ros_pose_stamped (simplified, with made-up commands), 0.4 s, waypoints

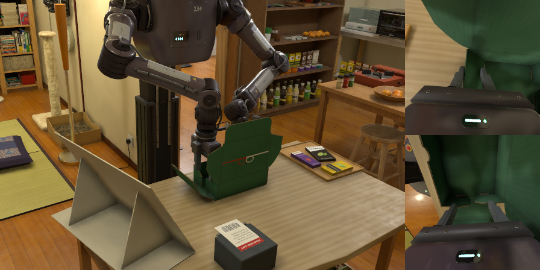R 433 -116 835, 0 1 -100, 100 -1 0, 75. L 458 83 819, 61 -1 -79, -2 -100 0, 38. Base. Camera 1417 -823 1494, -75 53 -40, 56 83 3
right_pose: {position: {x: 0.4330, y: -0.1164, z: 0.8353}, orientation: {x: -0.712, y: -0.702, z: -0.001, w: 0.004}}
right_gripper: {position: 0.0755}
left_pose: {position: {x: 0.4577, y: 0.0825, z: 0.8187}, orientation: {x: 0.946, y: -0.008, z: 0.325, w: 0.001}}
left_gripper: {position: 0.0376}
base: {forward: 0.0000, left: 0.0000, turn_left: 0.000}

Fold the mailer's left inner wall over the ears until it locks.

right_pose: {position: {x: 0.4301, y: -0.1175, z: 0.8247}, orientation: {x: -0.712, y: -0.702, z: 0.000, w: -0.001}}
right_gripper: {position: 0.0760}
left_pose: {position: {x: 0.4615, y: 0.0927, z: 0.7991}, orientation: {x: 0.946, y: -0.008, z: 0.324, w: 0.001}}
left_gripper: {position: 0.0000}
